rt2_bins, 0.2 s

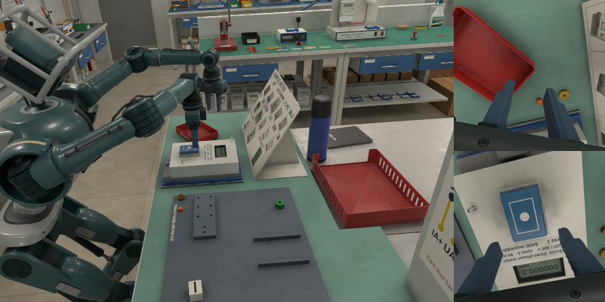R 474 63 134, 0 0 -100, 10 99 0, 70. L 576 304 141, 0 0 -100, 81 -59 0, 36. Base. Camera 420 -1019 710, 13 85 -51, 98 -18 -5

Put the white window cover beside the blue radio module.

0 128 127 112 128 127 126 92 128 128 128 128 128 128 171 128 128 128
